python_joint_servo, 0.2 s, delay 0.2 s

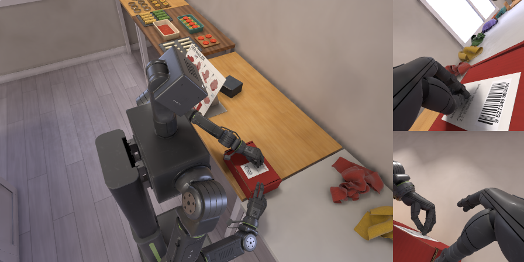R joints -29 12 3 104 138 -50 -114, 364 -142 940, 63 69 -36, 38 13 92, 81, tips 13 -11 103, 20 88 105, 5 90 105, -8 34 56, -18 33 50. L joints 33 35 -71 104 3 -22 42, 469 -24 913, 33 -38 -86, -56 66 -51, 0, tips 11 -40 101, 19 -39 104, 3 -42 106, -10 -42 102, -23 -44 92. Torso joints 828. Base. Camera -66 -435 1884, 28 58 -77, 90 -43 1
right.servo_j([-0.507, 0.216, 0.057, 1.818, 2.407, -0.877, -1.984])
right.gripper.move(0.081)
right.move_thumb(0.013, -0.011, 0.103)
right.move_index(0.020, 0.088, 0.105)
right.move_middle(0.005, 0.090, 0.105)
right.move_ring(-0.008, 0.034, 0.056)
right.move_little(-0.018, 0.033, 0.050)
left.servo_j([0.572, 0.612, -1.246, 1.819, 0.052, -0.380, 0.742])
left.gripper.move(0.000)
left.move_thumb(0.011, -0.040, 0.101)
left.move_index(0.019, -0.039, 0.104)
left.move_middle(0.003, -0.042, 0.106)
left.move_ring(-0.010, -0.042, 0.102)
left.move_little(-0.023, -0.044, 0.092)
torso.move(0.828)
base.move(0.000, 0.000, 0.000)

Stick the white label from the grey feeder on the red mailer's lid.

right.servo_j([-0.586, 0.282, 0.183, 1.861, 2.471, -0.950, -1.926])
right.move_index(0.020, 0.089, 0.105)
left.servo_j([0.616, 0.661, -1.250, 1.803, 0.113, -0.343, 0.739])
left.move_thumb(0.010, -0.037, 0.101)
left.move_index(0.020, -0.041, 0.105)
left.move_middle(0.003, -0.041, 0.106)
